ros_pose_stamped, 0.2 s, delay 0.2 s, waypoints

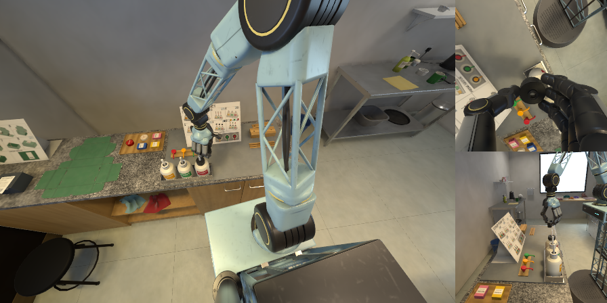R 524 168 263, -2 -4 -100, -77 63 -1, 46, tips 0 -33 176, 30 27 177, 0 37 178, -30 27 177. Base. Camera 10 185 940, 56 -15 -81, -26 -97 0
pose: {position: {x: 0.5239, y: 0.1677, z: 0.2628}, orientation: {x: 0.428, y: -0.904, z: 0.014, w: 0.016}}
gripper: {position: 0.0464}
thumb: {thumb_x: 0.0000, thumb_y: -0.0331, thumb_z: 0.1756}
index: {index_x: 0.0303, index_y: 0.0269, index_z: 0.1768}
middle: {middle_x: 0.0000, middle_y: 0.0366, middle_z: 0.1782}
ring: {ring_x: -0.0303, ring_y: 0.0267, ring_z: 0.1770}
base: {forward: 0.0000, left: 0.0000, turn_left: 0.000}

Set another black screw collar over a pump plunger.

pose: {position: {x: 0.5216, y: 0.2707, z: 0.2757}, orientation: {x: 0.715, y: -0.699, z: 0.001, w: 0.017}}
gripper: {position: 0.0315}
thumb: {thumb_x: 0.0000, thumb_y: -0.0266, thumb_z: 0.1737}
index: {index_x: 0.0303, index_y: 0.0273, index_z: 0.1769}
middle: {middle_x: 0.0000, middle_y: 0.0247, middle_z: 0.1761}
ring: {ring_x: -0.0303, ring_y: 0.0266, ring_z: 0.1770}
base: {forward: -0.0001, left: 0.0000, turn_left: 0.000}
